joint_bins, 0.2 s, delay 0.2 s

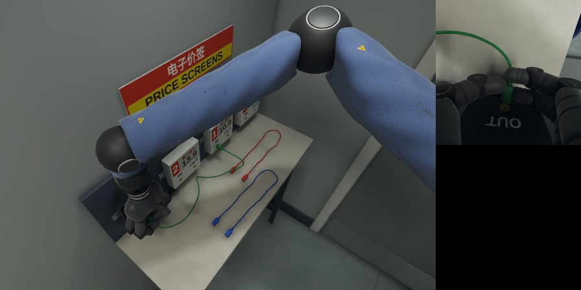R joints 104 19 -114 95 -70 11 67, 792 -28 884, 1 0 -100, -14 99 0, 2, tips 0 -15 158, 15 5 158, -15 15 160. Torso joints 659. Camera 428 76 1597, 46 -48 -75, -73 -69 0

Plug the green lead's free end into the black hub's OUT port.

129 129 129 129 127 128 128 0 128 129 127 128 128 128 128 127 128 128
